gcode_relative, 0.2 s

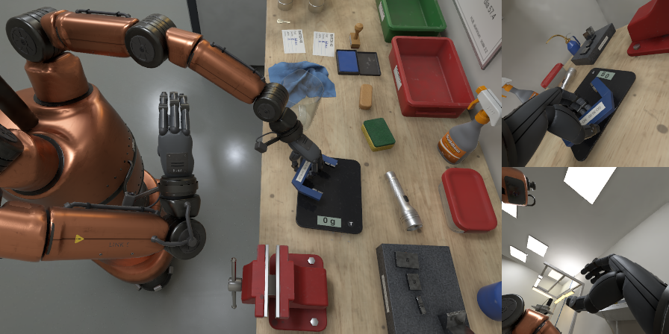R 431 -149 382, -21 98 1, 21 4 98, 45, tips 13 11 104, 18 68 105, 3 68 105, -10 68 102. L 707 -82 62, 0 -15 -99, -93 37 -6, 22, tips 10 -21 104, 19 -55 104, 4 -56 105, -11 -57 102. Camera 590 -508 822, -2 50 -87, 100 4 0

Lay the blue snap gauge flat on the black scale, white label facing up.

T1 G91 G1 X0.0 Y0.0 Z0.0 A0.0 B0.0 C0.0 S44.9
T2 G91 G1 X0.2 Y-1.0 Z-19.9 A0.1 B0.7 C0.9 S6.5
T2 M100 (index) -0.8 -1.5 0.4
T2 M100 (ring) -0.2 -0.5 0.9
